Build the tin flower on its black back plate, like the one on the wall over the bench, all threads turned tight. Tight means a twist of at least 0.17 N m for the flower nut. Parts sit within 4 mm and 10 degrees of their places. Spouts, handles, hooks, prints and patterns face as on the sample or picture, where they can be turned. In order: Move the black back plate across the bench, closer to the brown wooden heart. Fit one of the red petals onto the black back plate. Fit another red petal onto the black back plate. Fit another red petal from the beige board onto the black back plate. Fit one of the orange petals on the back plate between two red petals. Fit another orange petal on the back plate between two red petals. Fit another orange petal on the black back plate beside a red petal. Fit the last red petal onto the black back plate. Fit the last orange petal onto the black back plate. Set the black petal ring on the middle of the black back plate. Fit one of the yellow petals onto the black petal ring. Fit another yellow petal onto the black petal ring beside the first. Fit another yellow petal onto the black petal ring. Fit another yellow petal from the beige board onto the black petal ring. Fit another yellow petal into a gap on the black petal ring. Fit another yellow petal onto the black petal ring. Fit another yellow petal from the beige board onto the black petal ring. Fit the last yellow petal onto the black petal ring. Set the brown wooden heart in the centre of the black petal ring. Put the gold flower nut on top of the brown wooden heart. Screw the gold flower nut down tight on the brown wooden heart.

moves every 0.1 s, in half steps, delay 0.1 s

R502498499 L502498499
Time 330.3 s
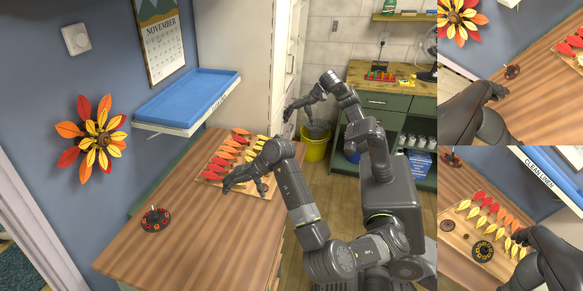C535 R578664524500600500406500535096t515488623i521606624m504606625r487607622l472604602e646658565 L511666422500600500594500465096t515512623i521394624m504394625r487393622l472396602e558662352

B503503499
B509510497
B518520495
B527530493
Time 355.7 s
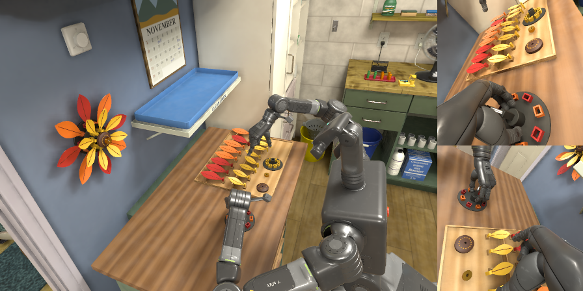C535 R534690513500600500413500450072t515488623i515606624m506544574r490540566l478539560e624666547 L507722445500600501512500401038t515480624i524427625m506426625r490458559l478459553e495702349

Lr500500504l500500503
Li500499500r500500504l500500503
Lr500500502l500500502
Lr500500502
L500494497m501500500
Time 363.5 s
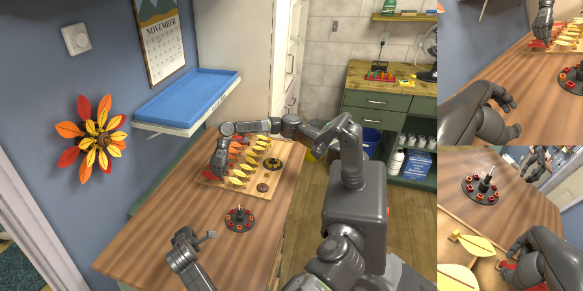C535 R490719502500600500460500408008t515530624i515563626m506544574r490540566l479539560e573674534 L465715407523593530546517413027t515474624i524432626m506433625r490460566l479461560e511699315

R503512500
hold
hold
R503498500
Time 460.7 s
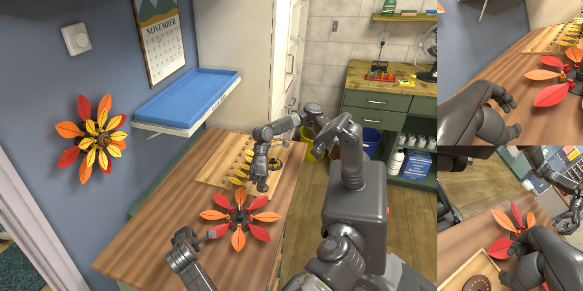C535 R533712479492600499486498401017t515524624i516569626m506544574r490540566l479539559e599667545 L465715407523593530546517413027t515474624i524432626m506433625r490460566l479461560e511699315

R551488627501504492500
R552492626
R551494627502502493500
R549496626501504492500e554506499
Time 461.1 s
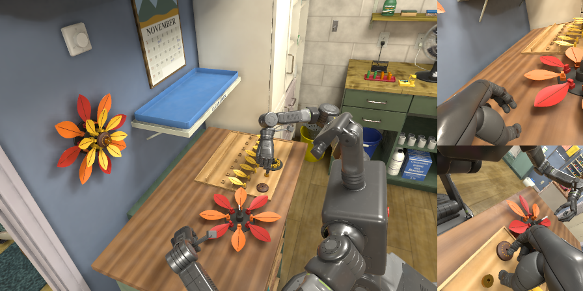C535 R543710506496600499484498401017t515524624i516569626m506544574r490540566l479539559e618671548 L465715407523593530546517413027t515474624i524432626m506433625r490460566l479461560e511699315

R544500615e543502498
R539504598502502496500
R529512568502502496500
R517518542
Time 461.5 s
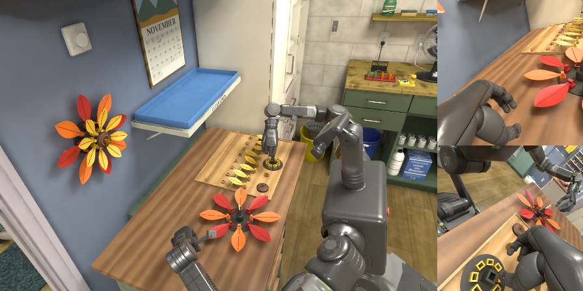C535 R552711528499600499481499402017t515524624i516569626m506544574r490540566l479539559e628673548 L465715408523593530546517413027t515474624i524432626m506433625r490460566l479461560e511699315

R508514521
hold
hold
hold
hold
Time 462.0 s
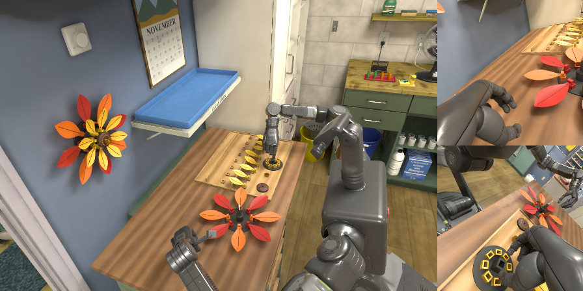C535 R554713532500600500481500402017t515524624i516569626m506544574r490540566l479539559e630674548 L465715408523593530546517413027t515474624i524432626m506433625r490460566l479461560e511699315

hold
R500498497
R499498496
hold
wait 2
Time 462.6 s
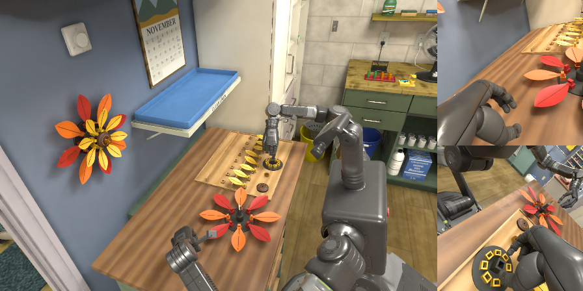C535 R554713532500600500481500402017t515524624i516569626m506544574r490540566l479539559e630674548 L465715407523593530546517413027t515474624i524432626m506433625r490460566l479461560e511699315

R502508499
R502518499
R502526499
R500526500501500502500
R500520500
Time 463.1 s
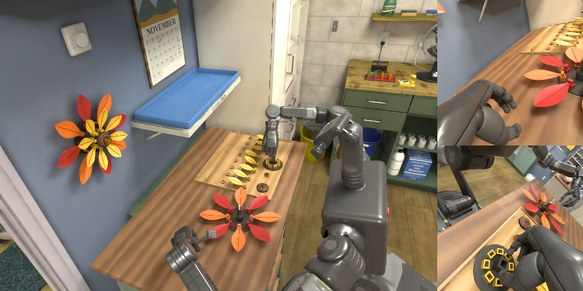C535 R553717532501600500481500402017t515524624i516569626m506544574r490540566l479539559e630675548 L465715407523593530546517413027t515474624i524432626m506433625r490460566l479461560e511699315

R502514499
hold
hold
R502498499
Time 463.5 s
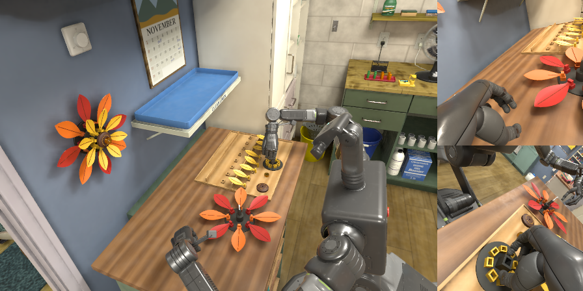C535 R553721532500600500481500402017t515524624i516569626m506544574r490540566l479539559e630675548 L465715408523593530546517413027t515474624i524432626m506433625r490460566l479461560e511699315

Rt500505500i499495500
hold
Rt500505500i500494500
Rt500504500i501494500
Rt500504500i501494500
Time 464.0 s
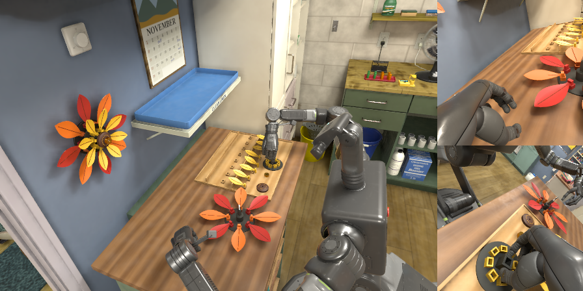C535 R553721532500600500481500402010t515529624i515564626m506544574r490540566l479539559e630675548 L465715407523593530546517413027t515474624i524432626m506433625r490460566l479461560e511699315

Rt500503499i500495498
Rt501512496i502488495m500500498r500500498l500500498
Rt502520493i503480492m500500497r500500497l501500497
Rt503522492i504479492m500500497r500500497
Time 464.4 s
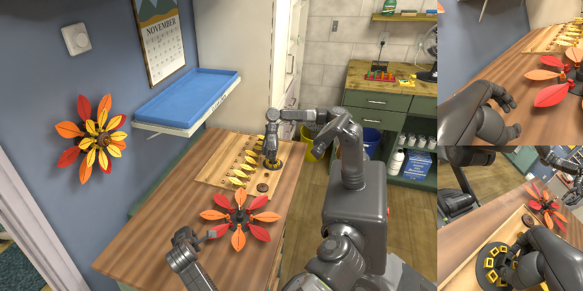C535 R553721532500600500481500402007t515530624i515561625m506544574r490540566l478539559e630675548 L465715407523593530546517413027t515474624i524432626m506433625r490460566l479461560e511699315

Rt502522492m500500497r500500497l501501497
Rm500500497r500500497
Rm500500497r500500497l500500498
Rm500500497r500500497l500500498
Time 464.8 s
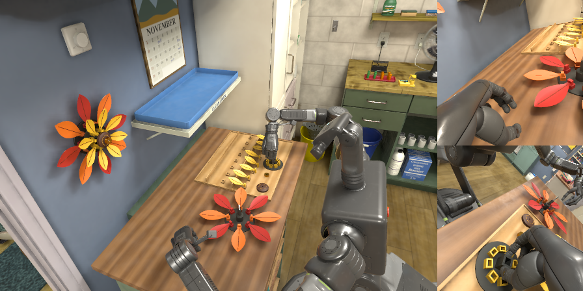C535 R553721532500600500481500402006t515531624i518561625m506544570r490540561l479540555e630675548 L465715408523593530546517413027t515474624i524432626m506433625r490460566l479461560e511699315

R502494499
R502482499t504521493m500500497r500501497l500501498
R499464496
R491446482500502500500i502478491m500500497l500501498
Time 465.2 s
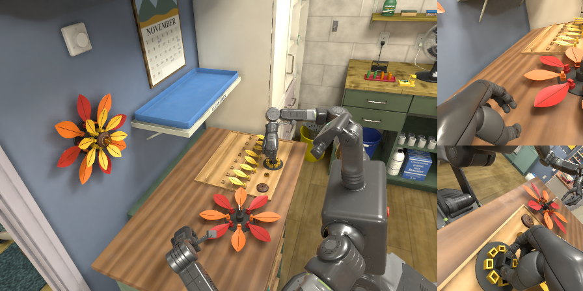C535 R553720532500600500481500402006t515532624i518561625m506544566r490540558l479540553e630675548 L465715408523593530546517413027t515474624i524432626m506433625r490460566l479461560e511699315

R482434463500508500500
R468436437500514500500m500501498r500501499l500501499e481478502
R457446417500520500500e468476501
R452458406500524500500e463478500
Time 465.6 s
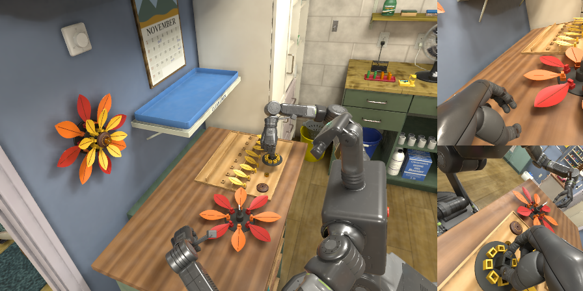C535 R550708525500600500476500403006t515531624i519561625m506544563r490541557l478541551e627672548 L465715408523593530546517413027t515474624i524432626m506433625r490460566l479461560e511699315

R451468404498524501500t504521492r500502499e460480500
R451478402498524501500e453476498
R450482400500524500500
R448482401500524500500
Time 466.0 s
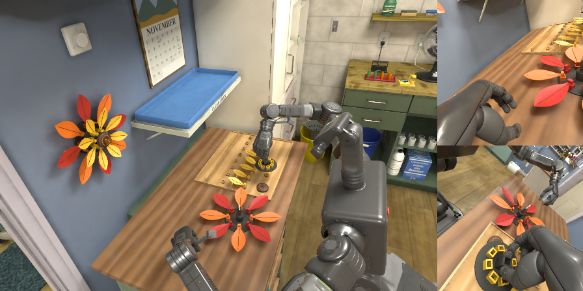C535 R539701505500600500460500409006t516532624i519561626m506545563r490543556l478542551e618667548 L465715407523593530546517413027t515474624i524432626m506433625r490460566l479461560e511699315

R448484401498524501500t505521493
R448484401498524501500e430462483
R448482401500526503500e424456475
R450484400500526503500e422452466
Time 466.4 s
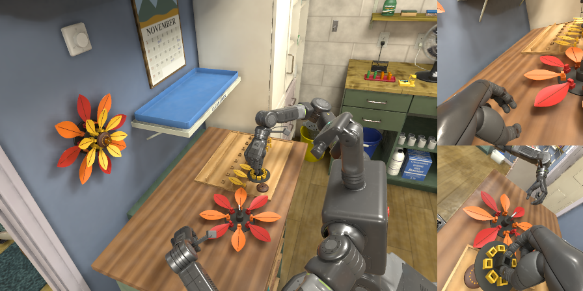C535 R528698484501600500445500417006t517531624i519561626m506545563r490543556l478542551e604661545 L465715407523593530546517413027t515474624i524432626m506433625r490460566l479461560e511699315

R450486400498524501500e419450459
R448484401498524501500e419444449
R449484403501524502500
R453492410501520502500
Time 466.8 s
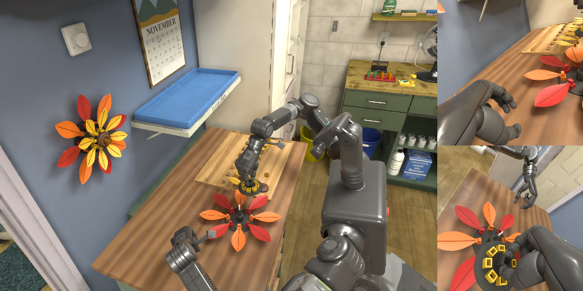C535 R517695463500600500431500428007t517531624i519561626m506545563r490543556l478542551e587650537 L465715407523593530546517413027t515474624i524432626m506433625r490460566l479461560e511699315

R458498421498514501500
R472506446498508501500t505521492
R485512466
R495508486
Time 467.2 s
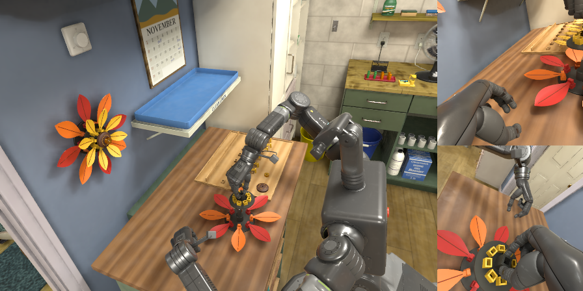C535 R508695447501600500424501435007t518531624i519561626m506545563r490543556l478542551e574644525 L465715407523593530546517413027t515474624i524432626m506433625r490460566l479461560e511699315

hold
hold
hold
hold
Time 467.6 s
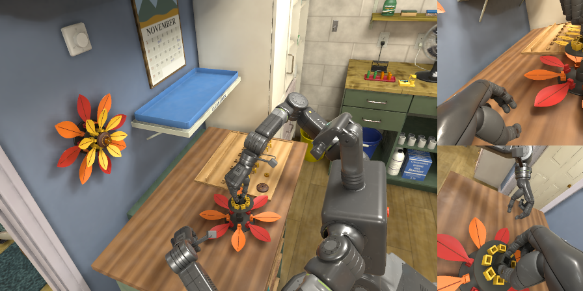C535 R507697445500600500423500436006t520531624i519561626m506545563r490543556l478542551e572644524 L465715407523593530546517413027t515474624i524432626m506433625r490460566l479461560e511699315

hold
R504498502
R505498504
hold
Rt501521492
hold
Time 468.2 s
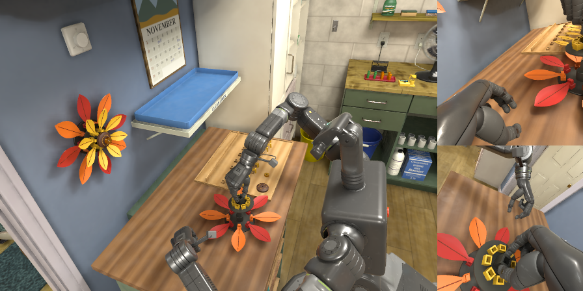C535 R507697445500600500423500436006t520531624i519561626m506545563r490543556l478542551e572644524 L465715407523593530546517413027t515474624i524432626m506433625r490460566l479461560e511699315

hold
R501498502501500502500
R500500503501498504500
R498502504502496506500e502496499
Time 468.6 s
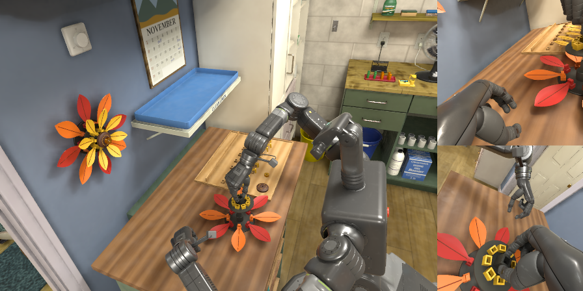C535 R507697445500600501423500436006t520531624i519561626m506545563r490543556l478542551e572644524 L465715407523593530546517413027t515474624i524432626m506433625r490460566l479461560e511699315

R498504504505496506500
R500504503504496505500
R501504502501498504500
R501506502501498504500
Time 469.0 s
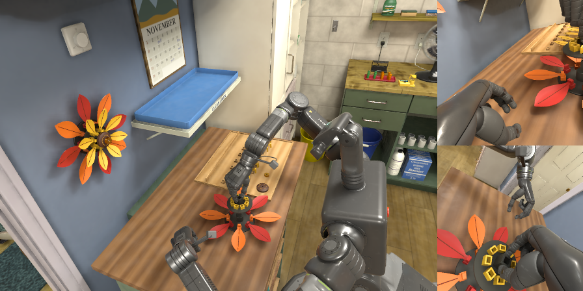C535 R506698446496600503425499434006t520531624i519561626m506545563r490543556l478542551e572643524 L465715407523593530546517413027t515474624i524432626m506433625r490460566l479461560e511699315

R501506502
R503508500
R503508500
R503508500
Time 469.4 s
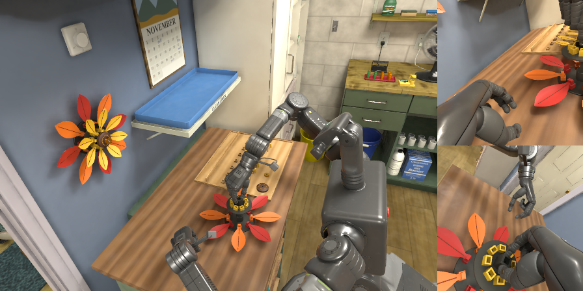C535 R506700446494600503426498433006t520531624i519561626m506545563r490543556l478542551e572644525 L465715407523593530546517413027t515474624i524432626m506433625r490460566l479461560e511699315

R503508500
R503508500
R503508500
R503508500
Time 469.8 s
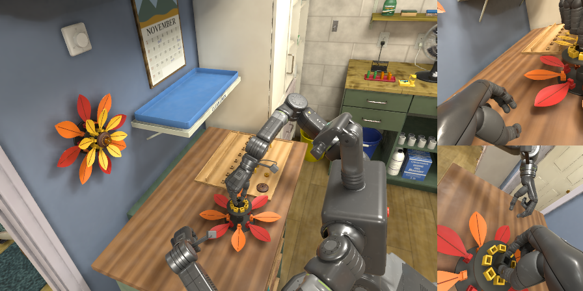C535 R506702446494600503426498433006t520531624i519561626m506545563r490543556l478542551e572645525 L465715407523593530546517413027t515474624i524432626m506433625r490460566l479461560e511699315

R503510500
R503510500
R504508502
R501508502
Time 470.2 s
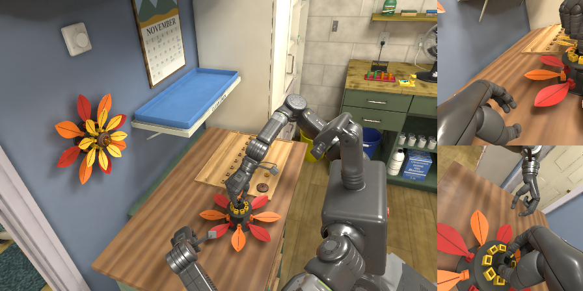C535 R506705446494600503426498433006t520531624i519561626m506545563r490543556l478542551e571646525 L465715407523593530546517413027t515474624i524432626m506433625r490460566l479461560e511699315

R501508502
R503508500t500521493
R503508500
R503508500
